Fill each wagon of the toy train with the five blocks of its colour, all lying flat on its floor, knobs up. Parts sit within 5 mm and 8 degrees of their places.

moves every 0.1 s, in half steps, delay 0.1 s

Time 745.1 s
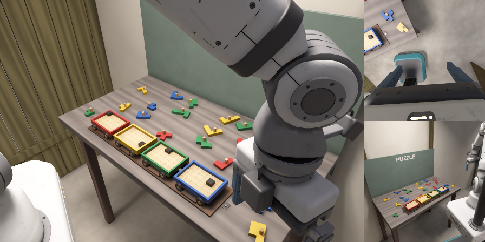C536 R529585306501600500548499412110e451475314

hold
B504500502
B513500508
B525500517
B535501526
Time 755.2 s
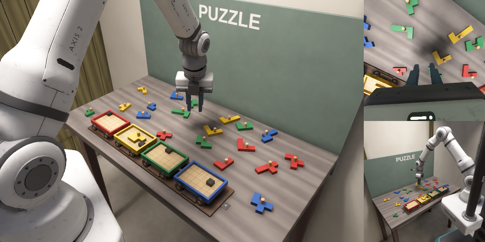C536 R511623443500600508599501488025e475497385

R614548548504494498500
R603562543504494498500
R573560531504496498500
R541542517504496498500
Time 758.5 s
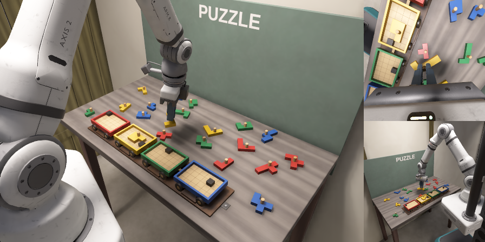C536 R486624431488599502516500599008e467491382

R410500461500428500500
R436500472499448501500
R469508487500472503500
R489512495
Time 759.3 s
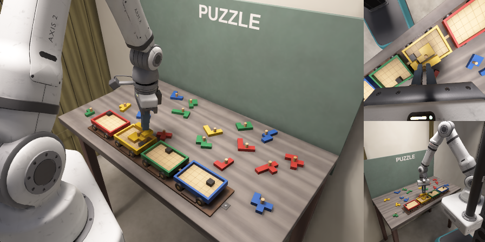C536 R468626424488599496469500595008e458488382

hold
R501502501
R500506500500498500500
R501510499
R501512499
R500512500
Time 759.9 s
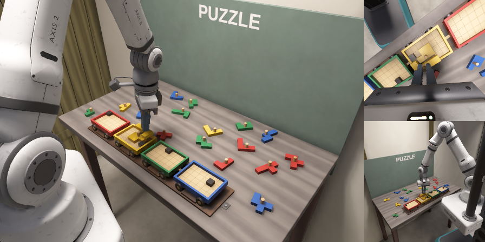C536 R469628424488599496468500595008e458489383

R500512500
R500512500
R500512500
R500512500
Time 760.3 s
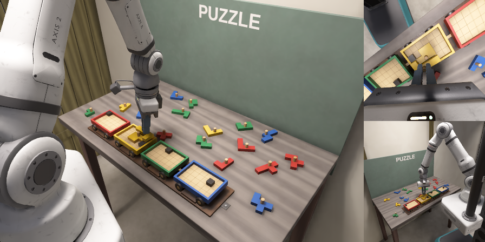C536 R469631424488599496468500595008e459491385

R500512500
R500512500
R500510500
R500506500500500500510
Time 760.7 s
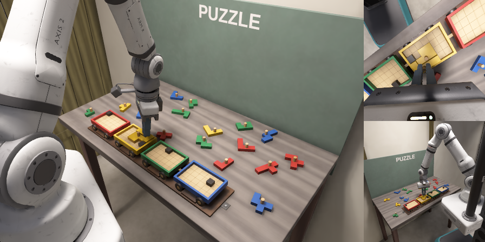C536 R469633424488599496468500595008e460492386

R500502500500500500508
hold
hold
hold
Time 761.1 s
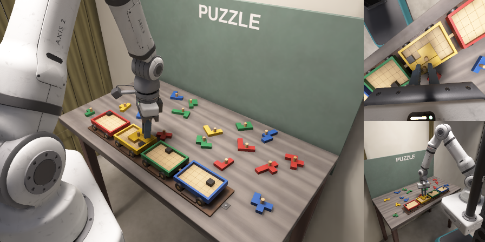C536 R469634424488599496468500595016e460492387

hold
R500482500
R500466503
R496458518500500497500
R493468543500500497509
R488482582500502497500
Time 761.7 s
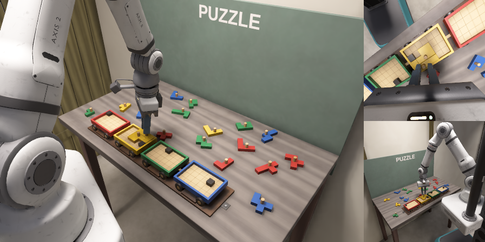C536 R469628425489599496468500595016e458489384

R486494614501504496500
R482500635501504496500
R478500642501504496500
R478500645503504494500
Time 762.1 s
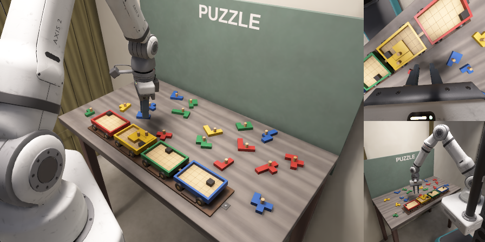C536 R466626445492600497470500595025e455494391

R480500646
R481500645503502494500
R481502645503504494500
R478506645503504494500
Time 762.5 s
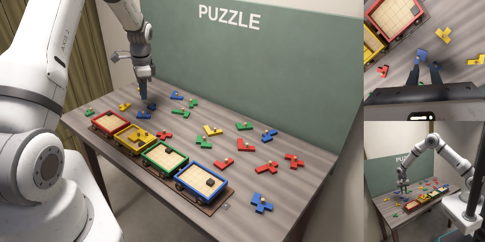C536 R461626478496600498472501596025e450512408

R480514643504504496500
R482532632504502496500
R485550618503502497500
R489554587503502497500
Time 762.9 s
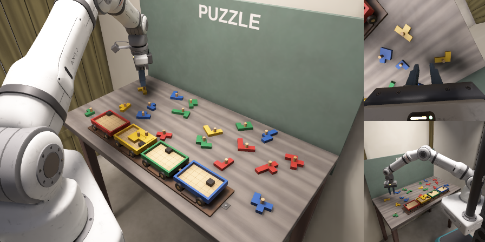C536 R457628502498600499475500597025e447530419

R494544555
R496524524
hold
R500502503
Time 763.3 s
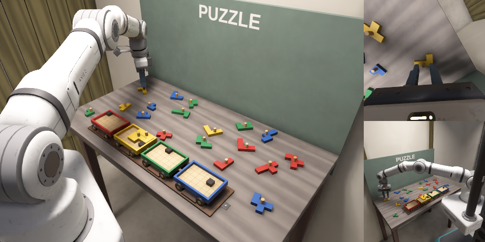C536 R455637514500600500475500597025e446551426

hold
hold
R501508496
R504518493
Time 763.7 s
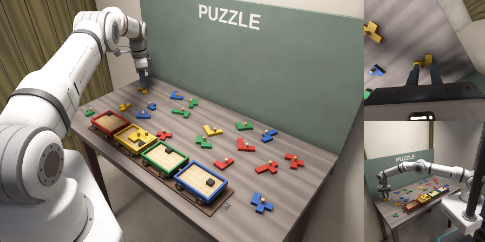C536 R455637515500600500475500597025e446552426

R504522493
R501518496499500499475
R500510500
hold
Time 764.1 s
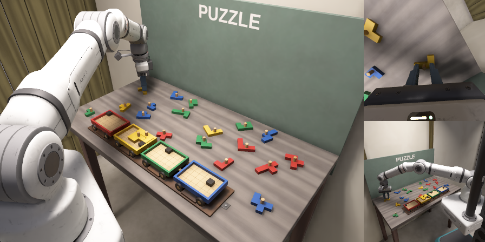C536 R455641514500600500475500597025e446553426

hold
hold
hold
R499496499
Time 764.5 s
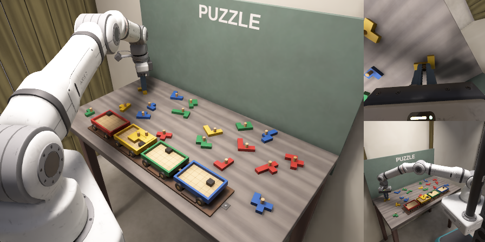C536 R456642514500600500475500597008e446553426

R499480499
R498460493500502500500
R501432470500510500500
R500414442500520500500
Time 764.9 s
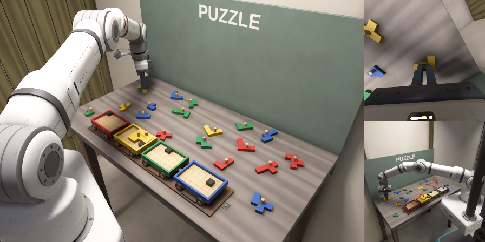C536 R455637513500600500476500597008e446545424

R499426405500532500500
R500456378500540500500
R499484361499546501500
R499492356497548500500
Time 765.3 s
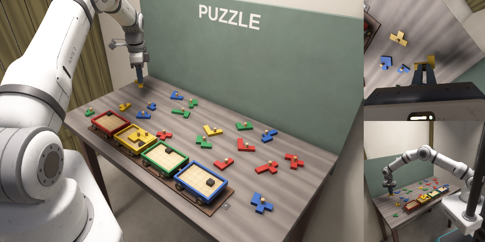C536 R456625497500600501495499600008e446522415

R499500353497548500500
R501502354497548500500
R501502354497548500500
R499500356497548500500
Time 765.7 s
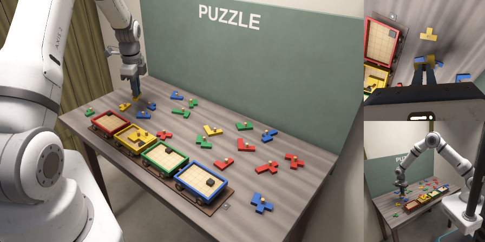C536 R456624469500600501528499596008e446502401

R498500357499548499500
R499500361499546499500
R500502387497538500500
R499502419499526501500
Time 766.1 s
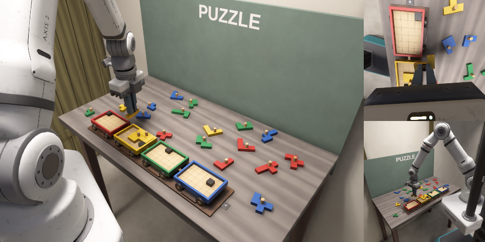C536 R456624440501600501558499582008e446489387

R499508458499514501500
R500512483500506500500
R500512497
R501508501
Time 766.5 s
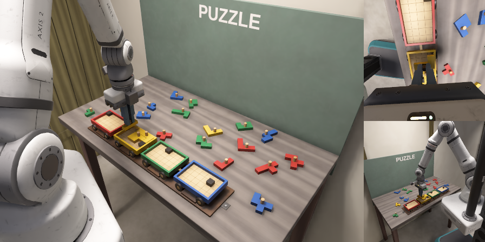C536 R456625429500600500568500574008e447486383

hold
hold
R500500500
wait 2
R500502500
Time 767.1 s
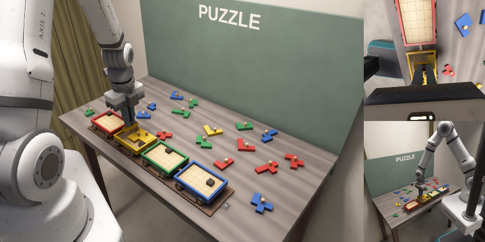C536 R456627429500600500568500574008e447487384

R500506500
R500510500500502500500
R500510500
R500512500
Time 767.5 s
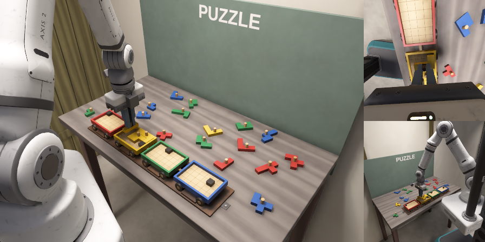C536 R456628429500600500568500573008e447488385

R500512500
R500512500
R500510500
R500512500
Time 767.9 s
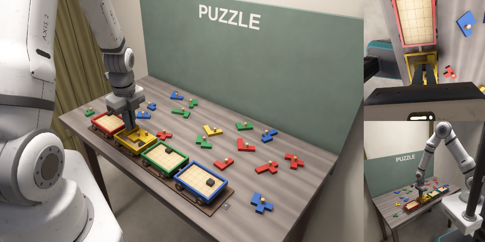C536 R456630429500600500568500573008e447489386

R501512501
R503512500
R503510500
R501508501
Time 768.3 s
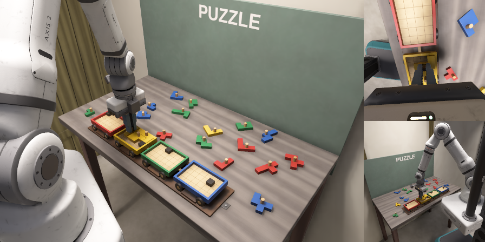C536 R456633429500600500568500573008e448491388

R501504501500500500510
R500502500500500500508
hold
hold
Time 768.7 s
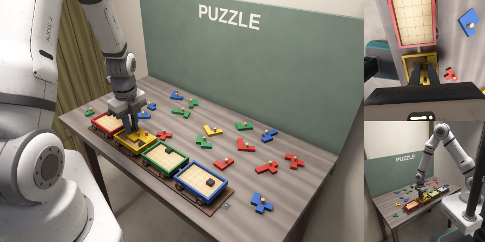C536 R456634430500600500568500573018e448491389

hold
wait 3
R500482500
R499466501
R495458514500498500500
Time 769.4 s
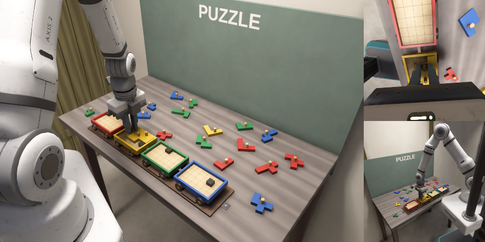C536 R456633430500600500568500573016e448491389

R490464534500494500509
R480478567500490500500
R473492593500486500500
R466500611500482500500
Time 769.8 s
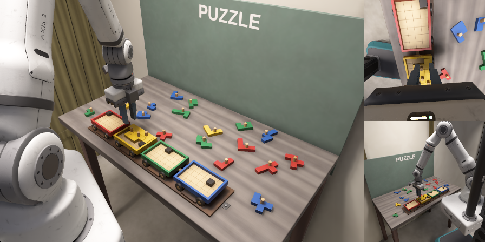C536 R454626436500600500566500575025e446489386

R465502618500482500500
R465504621500482500500
R463514620500482500500
R468536613500482500500
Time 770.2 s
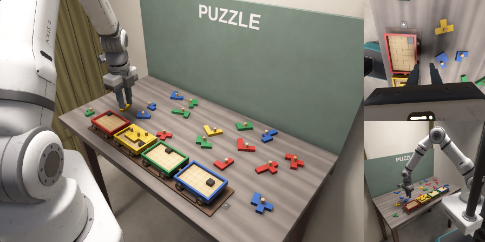C536 R446626462500600500555500584025e441501401

R471552600501484501500
R479552571501490501500
R487538543501494501500
R495520517
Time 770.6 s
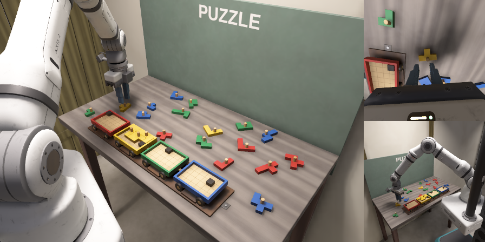C536 R441635479500600499547501588025e439513410

hold
hold
hold
hold
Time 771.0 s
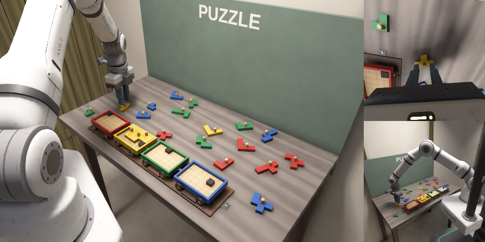C536 R440637481500600500546500589025e439516412

R500510500
R500520500
R500524500
R501520499500500500475
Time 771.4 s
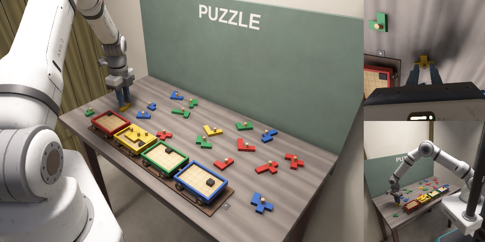C536 R440640481500600500546500589025e439517413

hold
R500504500
hold
hold
